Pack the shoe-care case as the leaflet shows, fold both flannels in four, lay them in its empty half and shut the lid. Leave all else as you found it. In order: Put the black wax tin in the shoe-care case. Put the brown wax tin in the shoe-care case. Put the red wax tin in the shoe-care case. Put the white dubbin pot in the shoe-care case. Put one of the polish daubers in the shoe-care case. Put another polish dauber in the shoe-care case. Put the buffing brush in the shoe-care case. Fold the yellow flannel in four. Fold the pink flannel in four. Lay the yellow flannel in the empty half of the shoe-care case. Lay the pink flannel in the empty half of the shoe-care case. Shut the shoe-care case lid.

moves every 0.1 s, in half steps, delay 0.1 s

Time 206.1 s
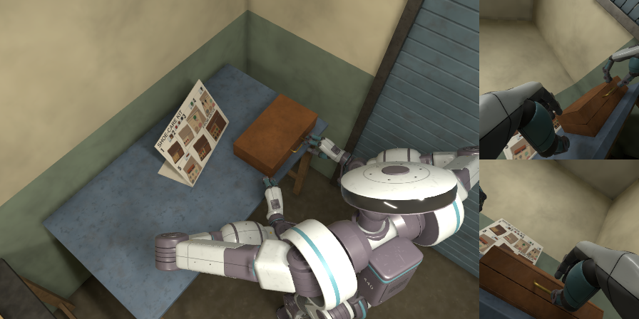C559 R577875494436558551455418536024t522535653i530580654m506581654e721812434 L526873435483569570516572433050t521477653i530407655m506407654e437813347

R511438491
R506466495
R502486499
hold
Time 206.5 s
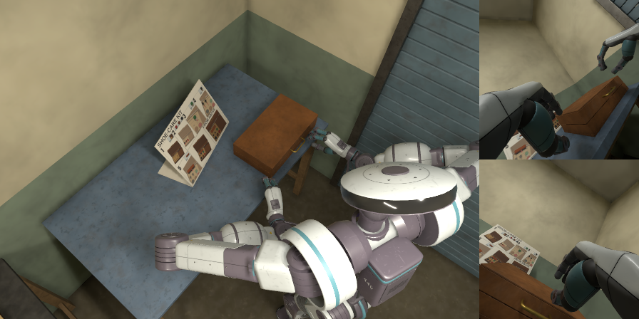C559 R579862491436558551455418536024t522535653i530580654m506581654e726802434 L526873435483569570516572433050t521477653i530407655m506407654e437813347

hold
hold
hold
hold
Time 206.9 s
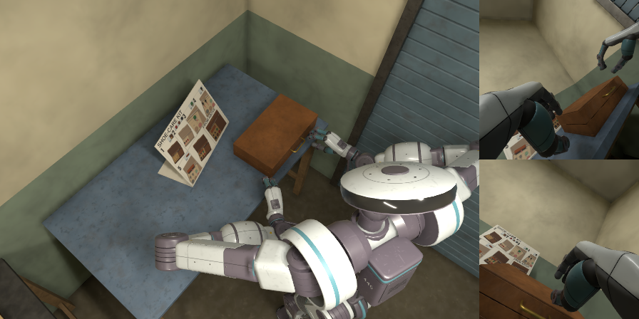C559 R579862491436557551455418536024t522535653i530580654m506581654e726802434 L526873435483569570516572433050t521477653i530407655m506407654e437813347

hold
hold
hold
